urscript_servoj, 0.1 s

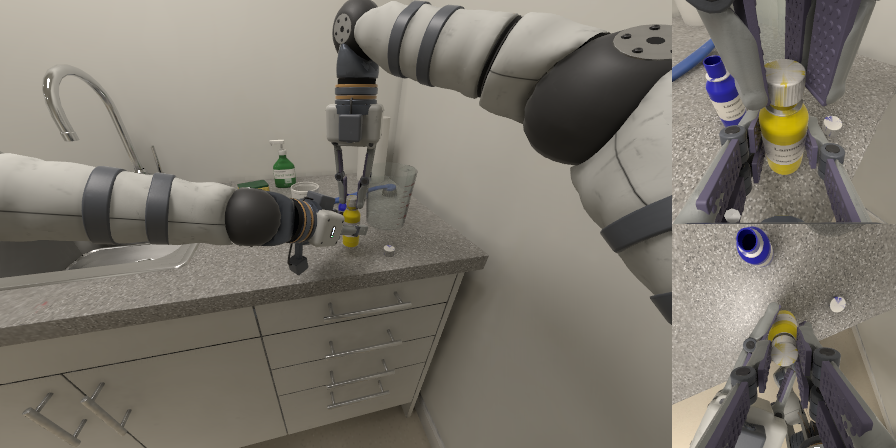R joints 138 12 71 49 -58 -104 -119, 495 -128 140, 0 0 -100, -44 -90 0, 21. L joints 129 17 68 102 -134 -26 74, 496 -130 70, 55 -70 -45, -79 -62 -1, 32. Torso joints 417. Camera 122 -19 298, 85 -18 -50, -21 -98 0
servoj([2.4084, 0.2120, 1.2402, 0.8495, -1.0185, -1.8109, -2.0757]) # right
rq_move(209) # right
servoj([2.2461, 0.2909, 1.1901, 1.7836, -2.3387, -0.4478, 1.2963]) # left
rq_move(187) # left
set_torso([0.417])

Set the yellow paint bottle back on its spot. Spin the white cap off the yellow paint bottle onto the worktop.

servoj([2.4010, 0.2130, 1.2763, 0.8411, -1.0474, -1.8304, -2.5600]) # right
rq_move(228) # right
servoj([2.2371, 0.2955, 1.1957, 1.7858, -2.3486, -0.4477, 1.3020]) # left
rq_move(208) # left
